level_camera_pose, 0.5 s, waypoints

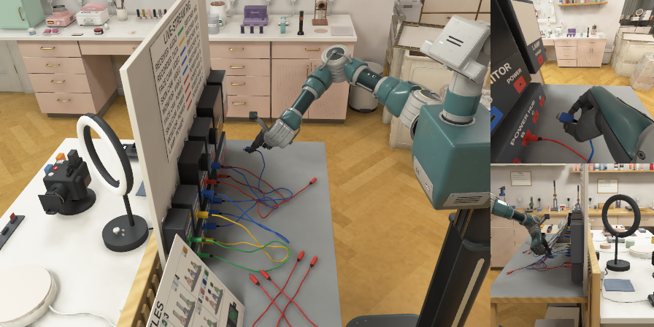R -1 855 1292, -58 79 20, 32 -1 95, 6, tips 16 32 124, 16 61 125, 7 45 62, -10 43 56, -22 42 51. Base. Camera 972, -2 58 81, 100 3 0
R500714573442579520532499595006t500500500i500500500m500500500r500500500l500500500 B500500500

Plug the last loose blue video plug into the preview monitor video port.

R486699565439579508512499599000t502522492i504477491r500499500
